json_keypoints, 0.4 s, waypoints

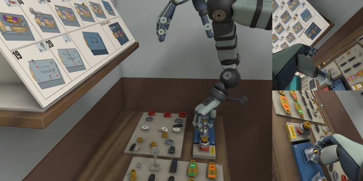R 393 -276 847, 3 2 -100, 93 37 3, 14, tips 12 27 104, 21 54 105, 5 52 104, -9 36 47. L 487 21 1233, 0 0 -100, -100 0 0, 81, tips 13 10 103, 18 -89 104, 3 -89 105, -11 -90 102. Base. Camera 537 585 1320, 10 -93 -34, -99 -9 -6
{"right": {"points": [389.5, -278.3, 966.6, 377.0, -282.3, 846.2, 408.2, -269.9, 847.2], "thumb": [12.1, 26.9, 103.6], "index": [20.8, 54.0, 105.0], "middle": [4.7, 52.0, 104.2], "ring": [-9.0, 35.9, 47.0]}, "left": {"points": [487.4, 20.7, 1353.1, 436.9, 21.0, 1233.2, 537.5, 21.0, 1233.0], "thumb": [12.6, 10.3, 103.3], "index": [17.7, -89.0, 104.3], "middle": [3.3, -89.5, 105.3], "ring": [-10.6, -90.1, 102.1]}, "base": [0.0, 0.0, 0.000]}

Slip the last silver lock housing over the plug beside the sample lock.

{"right": {"points": [389.2, -278.4, 957.4, 383.7, -280.4, 837.2, 402.3, -273.0, 837.9], "thumb": [16.1, 41.9, 98.6], "index": [17.8, 42.1, 101.0], "middle": [4.7, 47.8, 102.4], "ring": [-9.0, 35.9, 46.9]}, "base": [0.2, -0.2, 0.000]}
